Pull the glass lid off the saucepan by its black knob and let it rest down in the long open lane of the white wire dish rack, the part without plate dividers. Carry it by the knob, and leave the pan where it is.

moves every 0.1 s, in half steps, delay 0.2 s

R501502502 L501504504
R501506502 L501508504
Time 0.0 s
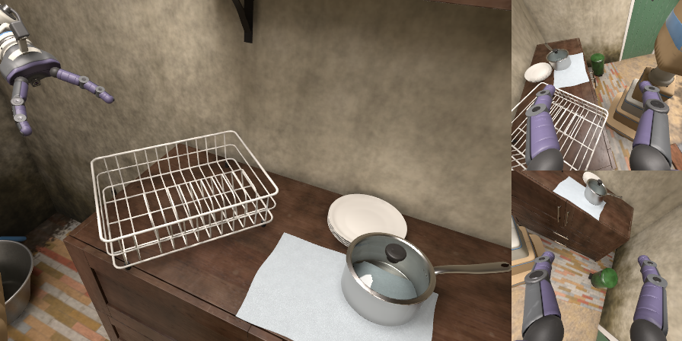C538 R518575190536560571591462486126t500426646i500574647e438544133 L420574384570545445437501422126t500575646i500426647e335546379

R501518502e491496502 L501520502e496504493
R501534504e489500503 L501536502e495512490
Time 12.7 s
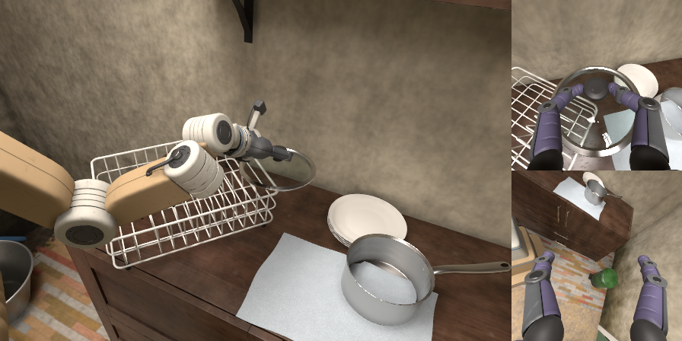C538 R518576190536560571591462486126t500426646i500574647e434527135 L511609415554556563580490441034t500525645i500474646e430607356

L411512567492478500500e468502538
L412516565492480500500e466502536
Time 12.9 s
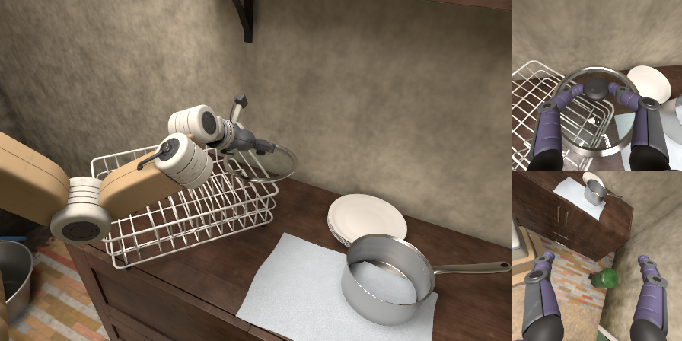C538 R518576190536560571591462486126t500426646i500574647e434527135 L501610422549557565584488447034t500525645i500474646e425607360

L408518564491480502500
L406518562491480502500
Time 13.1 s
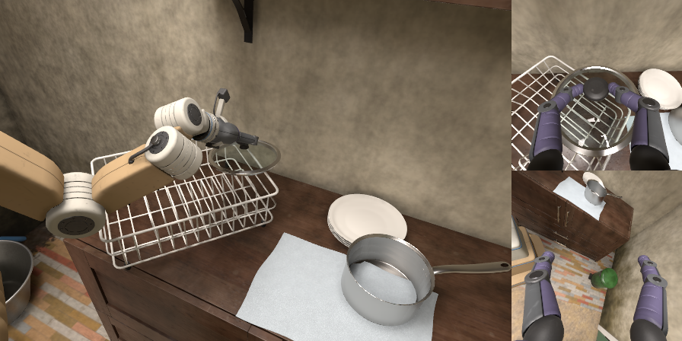C538 R518576190536560571591462486126t500426646i500574647e434527135 L491611428545559567588486454034t500525645i500474646e421608363

L409516559492482500500
L419518553494486500500
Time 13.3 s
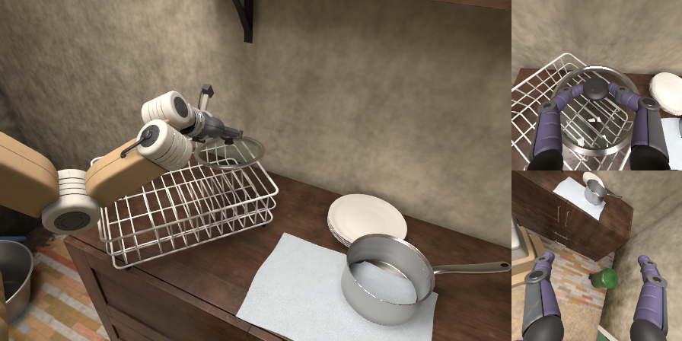C538 R518576190536560571591462486126t500426646i500574647e434527135 L480613435540562568591485461034t500525645i500474646e417609367

L437516542496492501500
L456514529
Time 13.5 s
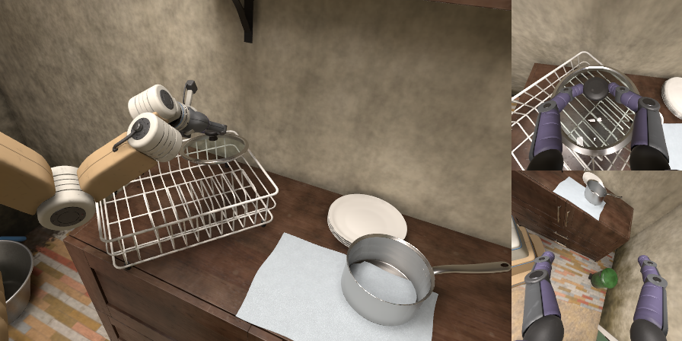C538 R518576190536560571591462486126t500426646i500574647e434527135 L471614440536563568593483467034t500525645i500474646e414610366

L480510517500498500500
L495508511500498500500
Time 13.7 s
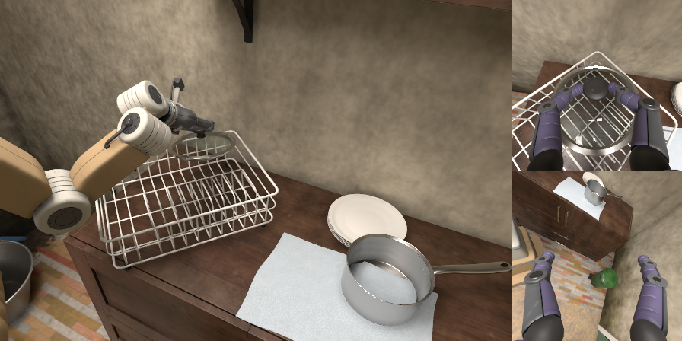C538 R518576190536560571591462486126t500426646i500574647e434527135 L465615443534565568594483469034t500525645i500474646e413611364

L500506506
hold
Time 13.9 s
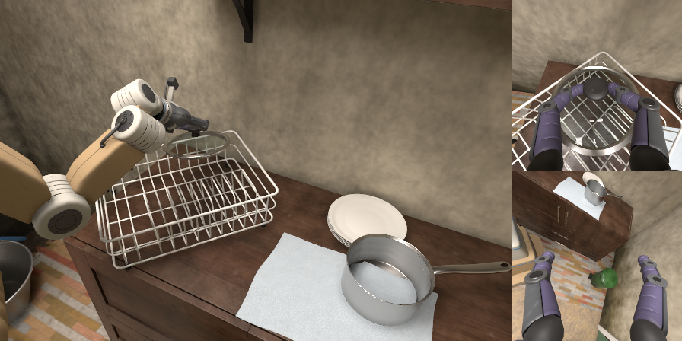C538 R518576190536560571591462486126t500426646i500574647e434527135 L463615444534565568594483469034t500525645i500474646e414611363

hold
hold
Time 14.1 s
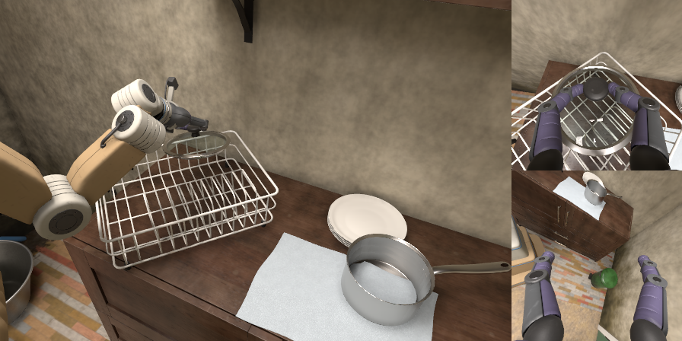C538 R518576190536560571591462486126t500426646i500574647e434527135 L463615444534565568594483470034t500525645i500474646e413611364

hold
L503508505
L502510507
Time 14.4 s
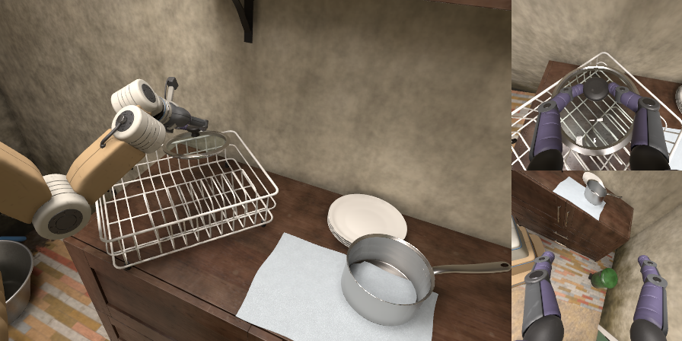C538 R518576190536560571591462486126t500426646i500574647e434527135 L463615444534565568594483470034t500525645i500474646e413611364

L502510507
hold
